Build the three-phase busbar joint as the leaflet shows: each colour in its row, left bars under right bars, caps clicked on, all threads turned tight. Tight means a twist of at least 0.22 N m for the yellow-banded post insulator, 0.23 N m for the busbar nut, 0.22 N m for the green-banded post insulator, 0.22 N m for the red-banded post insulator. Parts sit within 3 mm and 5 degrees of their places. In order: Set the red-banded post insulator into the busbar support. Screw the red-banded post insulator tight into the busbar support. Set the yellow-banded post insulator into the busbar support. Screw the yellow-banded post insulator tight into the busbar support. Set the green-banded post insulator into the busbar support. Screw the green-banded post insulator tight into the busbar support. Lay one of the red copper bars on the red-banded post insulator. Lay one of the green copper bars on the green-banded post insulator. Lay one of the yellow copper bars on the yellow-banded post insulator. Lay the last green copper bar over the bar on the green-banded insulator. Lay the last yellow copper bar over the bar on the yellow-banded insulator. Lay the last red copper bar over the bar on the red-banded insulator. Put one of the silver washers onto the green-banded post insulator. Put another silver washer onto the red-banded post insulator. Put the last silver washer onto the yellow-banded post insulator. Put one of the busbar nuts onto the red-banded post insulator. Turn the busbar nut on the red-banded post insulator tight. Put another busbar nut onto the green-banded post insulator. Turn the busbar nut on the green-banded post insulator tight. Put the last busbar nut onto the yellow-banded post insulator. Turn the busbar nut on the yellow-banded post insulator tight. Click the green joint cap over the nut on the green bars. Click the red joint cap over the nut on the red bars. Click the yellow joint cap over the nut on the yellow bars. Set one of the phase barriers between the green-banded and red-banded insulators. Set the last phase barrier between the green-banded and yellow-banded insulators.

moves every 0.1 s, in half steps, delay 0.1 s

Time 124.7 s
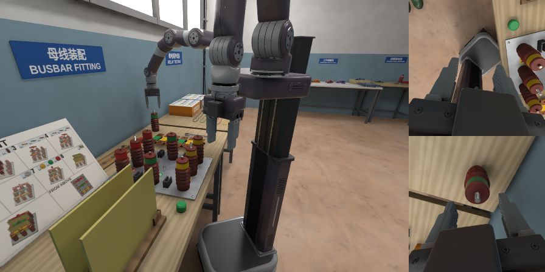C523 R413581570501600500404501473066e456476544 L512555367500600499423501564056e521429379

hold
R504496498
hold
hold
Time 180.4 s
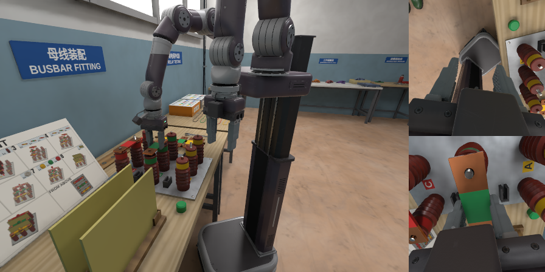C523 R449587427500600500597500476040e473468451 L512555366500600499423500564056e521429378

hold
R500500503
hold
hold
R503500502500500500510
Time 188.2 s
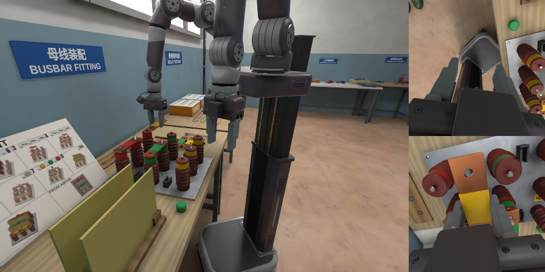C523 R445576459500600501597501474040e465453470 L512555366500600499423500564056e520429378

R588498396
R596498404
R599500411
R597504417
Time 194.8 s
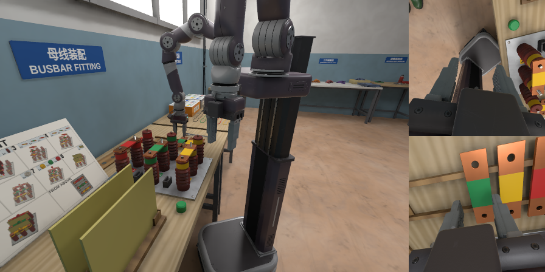C523 R463610514500600500597500474047e456483515 L512555367500600499423500564056e520429377

R504514501
R510530500
R510540500
R510542500
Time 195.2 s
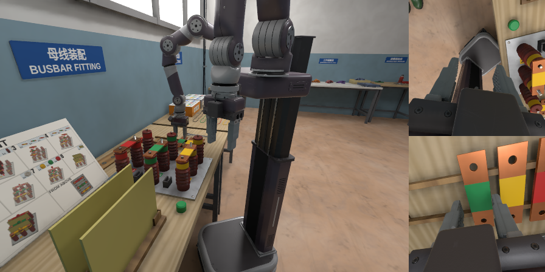C523 R464613514500600500597500474047e456487515 L512555367500600499423500564056e520429377

R507536500
R504528501
R502514501
hold
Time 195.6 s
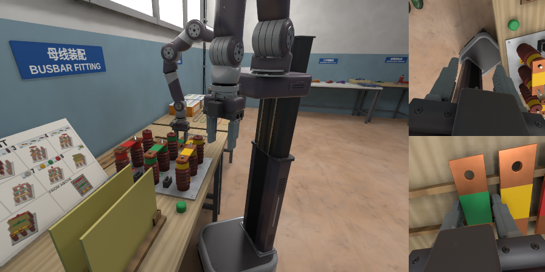C523 R465622514500600500597500474047e457495515 L512555367500600499423500564056e520429377

R500498500
R500498500500502500488
hold
hold
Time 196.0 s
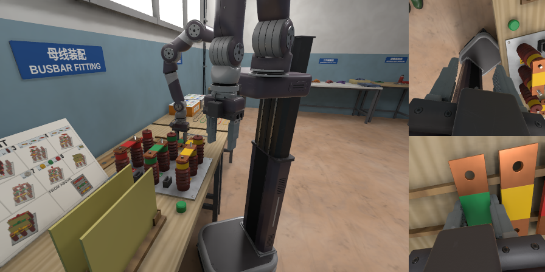C523 R465622514500600500597500474039e457496515 L512555367500600499423500564056e520429377

hold
R502498501500500500493
R503498500500500500504
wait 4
R502498501
hold
hold
R502476501
R500450500
R501416496
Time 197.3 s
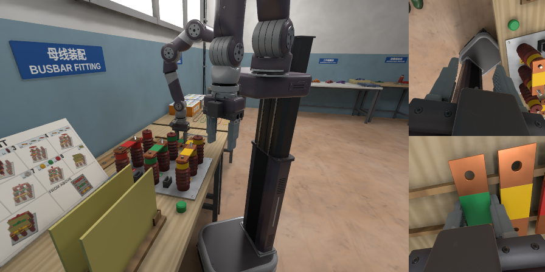C523 R465622514500600500596500474040e456494515 L512555367500600499423500564056e520429377

R501388488500498500500
R497374473
R496376455
R492390433
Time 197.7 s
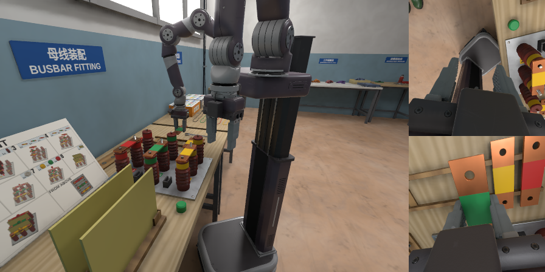C523 R464598511499600500597501474040e457472511 L512555367500600499423501564056e520429377

R487408412
R484436389498498499500
R481460376e521464392 Le502500501
R482480368497498500500e519486395
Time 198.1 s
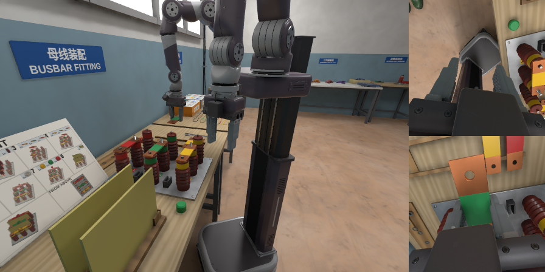C523 R461579493500600501597500475040e464452493 L512555367500600499423500564056e520429377

R482494368e529504405
R481500373e537514421 Le500502500
R480500384
R486502413
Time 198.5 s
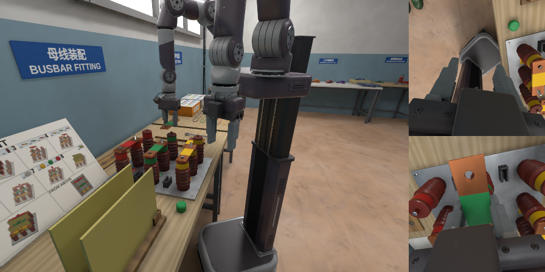C523 R457578466500600501597500475040e469452472 L511555366500600499423500564056e520429378

R494506446497500500500
R499506474
hold
hold
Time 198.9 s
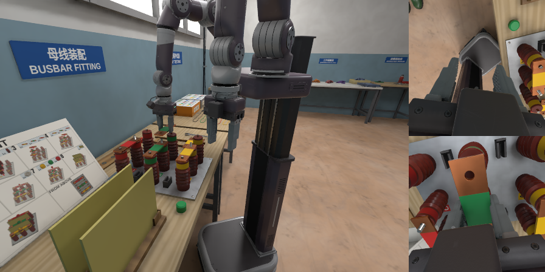C523 R455579452500600501597500475040e472455464 L512555366500600500423500564056e520429378

R500496503
R502498501
R503510502500498500500
R505524506
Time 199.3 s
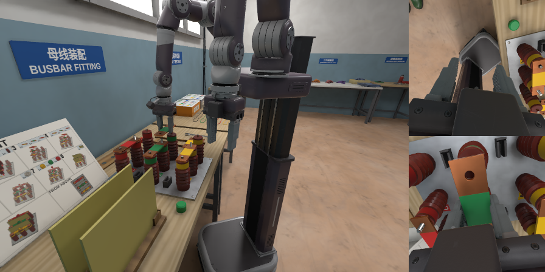C523 R455579452500600500597500476040e472455464 L512555367500600499423500564056e520429378

R504528505
R502524504500500500500
R502522504
R504522505
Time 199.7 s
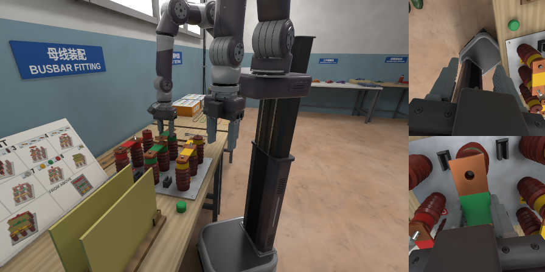C523 R455585453500600500597500477040e470460463 L512555366500600499423500564056e520429378

R504522505
hold
hold
hold
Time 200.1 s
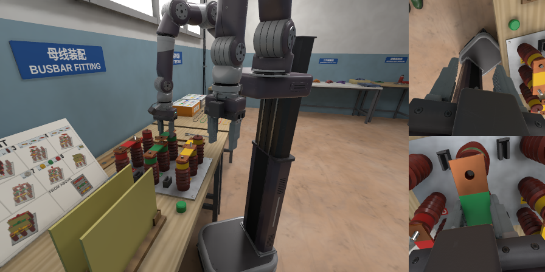C523 R455585453499600500597501477040e470461463 L512555367500600499423500564056e520429377

R504512505
R504500505
R497478500
R500462500
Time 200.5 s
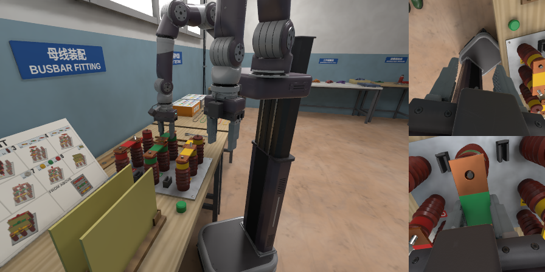C523 R456586453500600501597500476040e470462463 L512555366500600499423500564056e520429378

R503462502
R505470504
hold
R499492502
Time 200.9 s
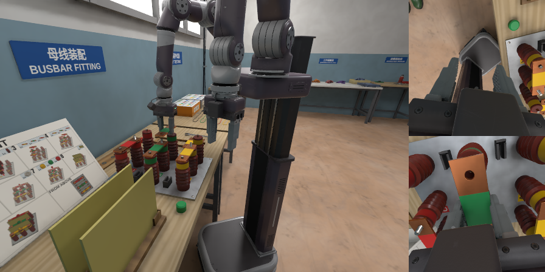C523 R456580453500600500597500477040e472456464 L512555367500600499423500564056e520429378

hold
hold
R503508502
R503518502500502500500
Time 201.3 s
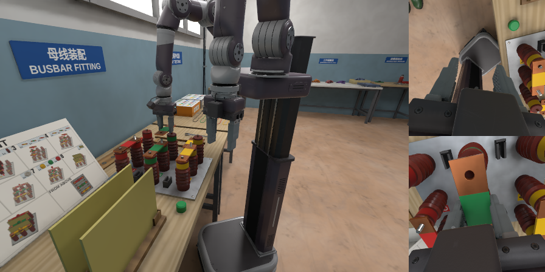C523 R455579453500600501597500476040e472455464 L511555366500600500423500564056e520429378

R503522502
R502522501
R502520501
R503518502
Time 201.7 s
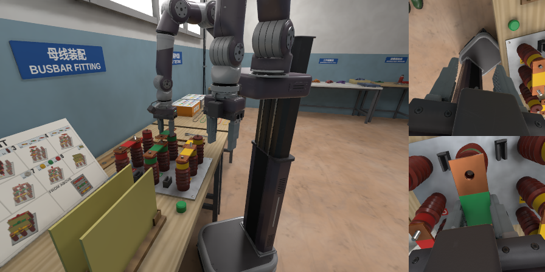C523 R456584453500600501597500476040e471460463 L512555366500600499423500564056e520429378

R502516501
R502516501
hold
hold
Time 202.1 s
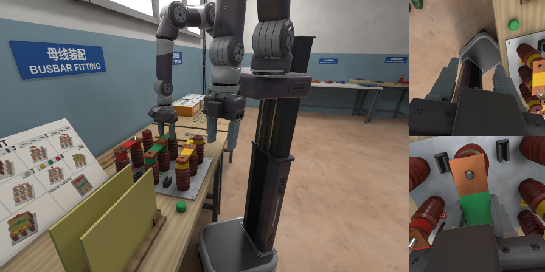C523 R456588453500600501597500476040e470463462 L512555367500600499423500564056e520429378

R502500501
hold
R502502501498500499510
hold
hold
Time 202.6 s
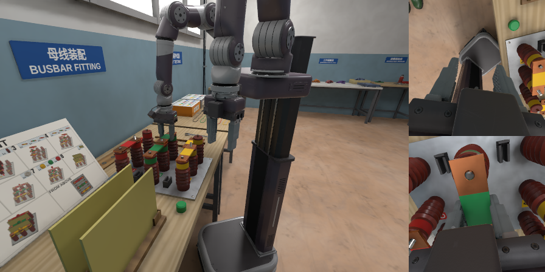C523 R456588453500600502597500476040e470464462 L512555366500600499423500564056e520429378

hold
hold
R503498502499500502500
hold
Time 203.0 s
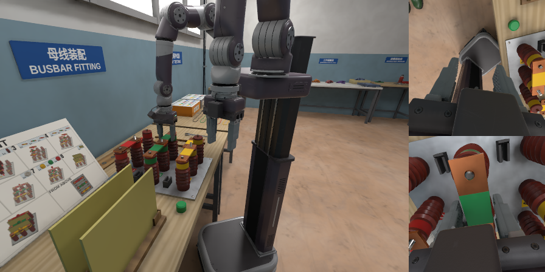C523 R456589453501600501597499476050e469464462 L512555366500600499423500564056e520429378

R500498503
hold
hold
hold
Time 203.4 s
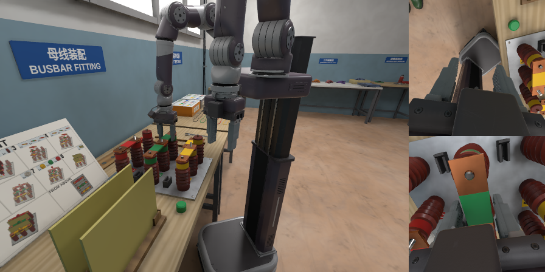C523 R456589453500600501597500476050e469464463 L512555366500600499423500564056e520429378

R502484501
R502466501
R503448502
R503438502
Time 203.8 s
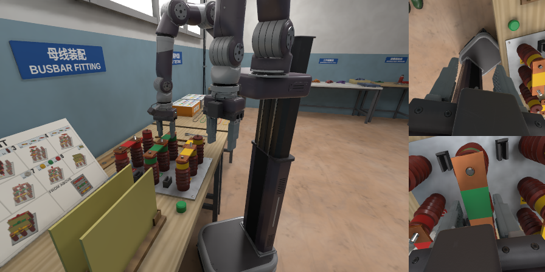C523 R456584453500600501597500476050e470461463 L512555366500600500423500564056e520429378

R500444503
R500460503
R500480503
hold
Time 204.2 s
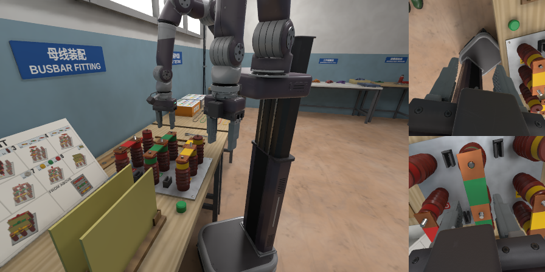C523 R456574453500600501597500476050e473451465 L512555366500600499423500564056e520429378

hold
hold
B500502496
B500505489
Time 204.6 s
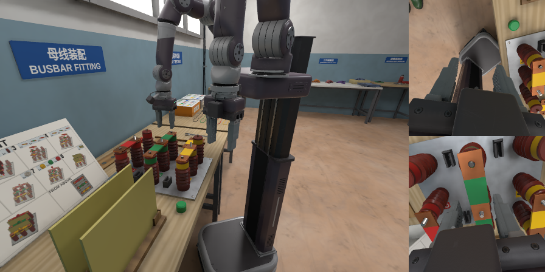C523 R456574453500600501597500476050e474450466 L512555366500600499423500564056e520429378

B501509480
B502513472
B502516464
B502519457
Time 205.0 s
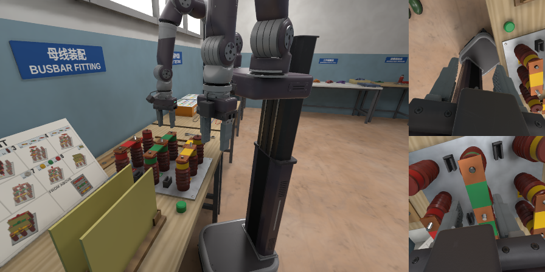C523 R456574455500600501596500470050e474450466 L507555366500600499427500568056e516429376

B502522450
B503526444
B504528438
B504530432
